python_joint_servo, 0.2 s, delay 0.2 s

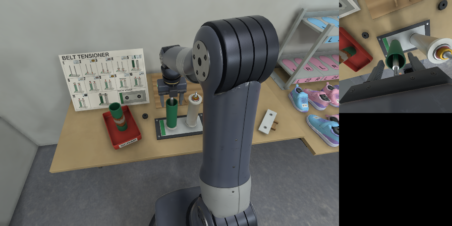R joints -8 31 86 0 64 8, 502 65 193, -1 -1 -100, 1 -100 1, 68. Torso joints 469. Base. Head -8 51. Camera 17 143 729, 62 -9 -78, -14 -99 0
arm.servo_j([-0.147, 0.537, 1.495, -0.007, 1.119, 0.138])
arm.gripper.move(0.068)
torso.move(0.469)
base.move(0.000, 0.000, 0.000)
head.move(-0.140, 0.890)

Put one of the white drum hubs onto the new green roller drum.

arm.servo_j([-0.138, 0.451, 1.381, -0.008, 1.312, 0.133])
arm.gripper.move(0.073)
head.move(-0.142, 0.889)
